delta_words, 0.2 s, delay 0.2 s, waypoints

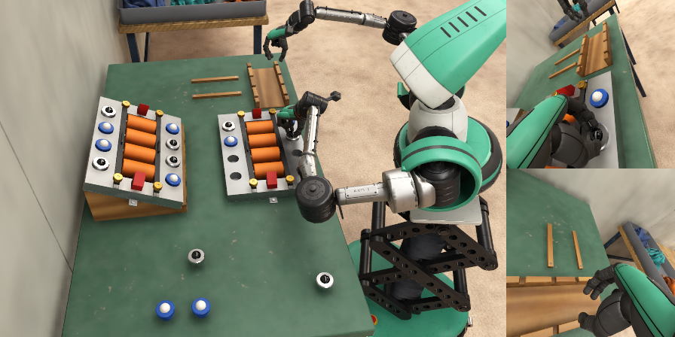R 82 920 1543, 0 100 0, -88 0 48, 27, tips 14 25 124, 24 68 126, 6 67 126, -10 40 65, -21 39 59. L 132 1007 1211, -1 100 1, 53 2 -85, 18, tips 15 -32 123, 24 -65 125, 7 -66 125, -10 -40 66, -22 -39 60. Base. Camera 1061, 0 70 72, 100 0 0

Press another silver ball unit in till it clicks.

R left 3 down 1 away 1 tipaway 0 close 1t500500500i500500500m500499499r500500500l500500499 L left 10 up 40 near 30 tipnear 1 open 17t500512503i501496502m500497502r500500500l500501500 B500500500
